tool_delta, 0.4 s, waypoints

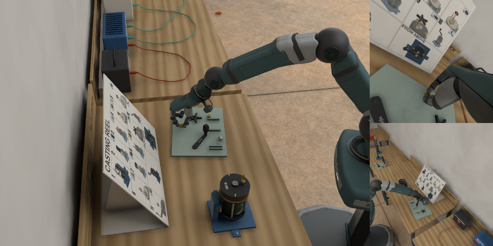R -12 932 1048, 0 100 0, -98 0 21, 2, tips 15 35 124, 16 59 126, 6 44 70. Base. Camera 969, 0 66 75, 100 0 0

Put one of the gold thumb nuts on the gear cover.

R534490427480501494498t500503499i501497499m500500497 B500500500
